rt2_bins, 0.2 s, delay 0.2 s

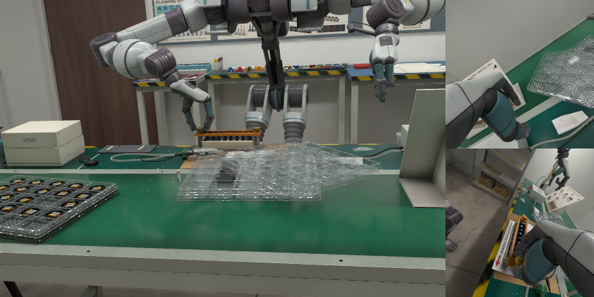R 533 -118 86, -1 -1 -100, -1 100 -1, 18, tips 22 38 152, 34 76 155, 9 77 154. L 579 480 208, 1 0 -100, -98 -17 -1, 30, tips 22 -23 153, 22 -92 155, 9 -54 92. Base. Camera 1962 519 441, -90 -35 -27, -34 94 -6

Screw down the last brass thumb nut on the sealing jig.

0 127 128 127 128 129 75 249 128 128 128 128 128 128 128 128 128 128 128 128 128 128 128 191 128 128 128 128 128 128 128 128 128 128 128 128
